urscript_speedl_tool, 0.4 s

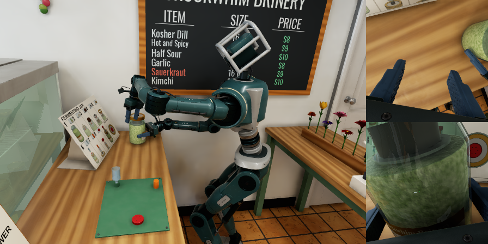R -255 591 1335, -88 14 -45, -45 0 89, 100. L -250 443 1177, -21 97 8, 46 3 89, 58. Base. Camera 1454, 2 36 93, 100 -5 0

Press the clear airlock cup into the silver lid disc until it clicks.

speedl(in_tool([0.000, 0.000, 0.000, 0.00, 0.00, 0.00]), a=5) # right
rq_move(47) # right
speedl(in_tool([-0.111, -0.207, 0.019, 0.17, 0.29, -0.53]), a=5) # left
rq_move(120) # left
set_base([0.000, 0.000, 0.000])
